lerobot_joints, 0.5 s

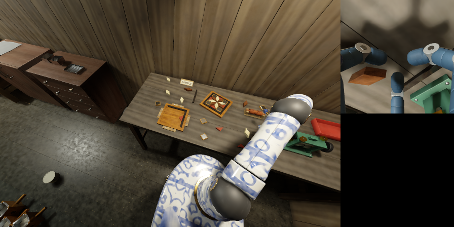R joints 20 62 -23 68 24 55 30, 557 -313 846, -1 0 -100, 25 -97 0, 29, tips 0 -22 132, 19 11 132, -19 11 132. Torso joints 571. Base. Camera 7 175 1583, 52 19 -83, 34 -94 0
{"j1.pos": 20.0, "j2.pos": 62.3, "j3.pos": -22.5, "j4.pos": 67.5, "j5.pos": 24.2, "j6.pos": 54.8, "j7.pos": 30.0, "grip.pos": 20, "thumb_x.pos": 0.0, "thumb_y.pos": -22.4, "thumb_z.pos": 132.3, "index_x.pos": 19.3, "index_y.pos": 11.3, "index_z.pos": 132.4, "middle_x.pos": -18.9, "middle_y.pos": 11.4, "middle_z.pos": 132.2, "t1.pos": 571.0, "forward.pos": 0.0, "left.pos": 0.0, "turn_left.pos": 0.0}

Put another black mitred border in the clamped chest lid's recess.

{"j1.pos": 26.9, "j2.pos": 72.7, "j3.pos": -24.9, "j4.pos": 48.0, "j5.pos": 26.2, "j6.pos": 63.2, "j7.pos": 40.7, "grip.pos": 20, "thumb_x.pos": 0.0, "thumb_y.pos": -22.5, "thumb_z.pos": 132.3, "index_x.pos": 19.4, "index_y.pos": 11.4, "index_z.pos": 132.4, "middle_x.pos": -19.0, "middle_y.pos": 11.5, "middle_z.pos": 132.2, "t1.pos": 571.0, "forward.pos": -0.1, "left.pos": 0.1, "turn_left.pos": 0.0}
